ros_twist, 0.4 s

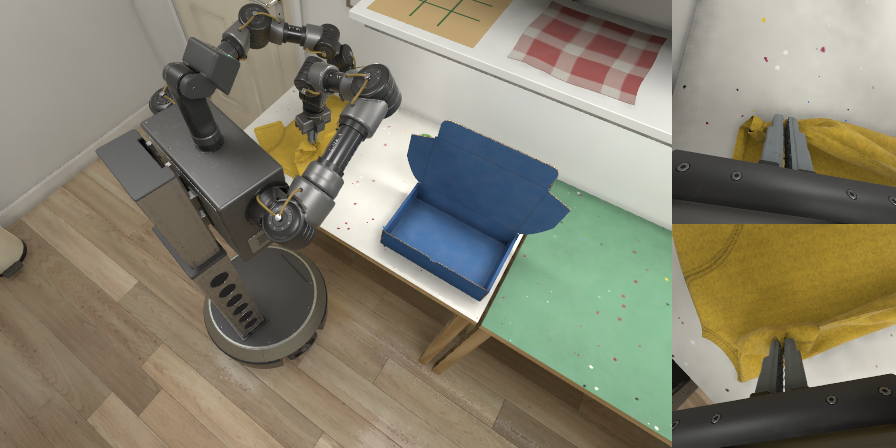R 410 76 92, -3 11 -99, 99 -11 -5, 4. L 659 79 58, 9 -50 -86, -99 -17 0, 4. Base. Camera -145 -665 1060, 34 38 -86, 74 -68 -1

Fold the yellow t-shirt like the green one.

right_twist: {linear: {x: -0.008, y: 0.044, z: -0.059}, angular: {x: 0.02, y: 0.04, z: -0.29}}
right_gripper: {position: 0.007}
left_twist: {linear: {x: -0.006, y: 0.022, z: -0.026}, angular: {x: -0.09, y: -0.02, z: 0.01}}
left_gripper: {position: 0.007}
cmd_vel: {linear: {x: 0.000, y: 0.000}, angular: {z: 0.000}}
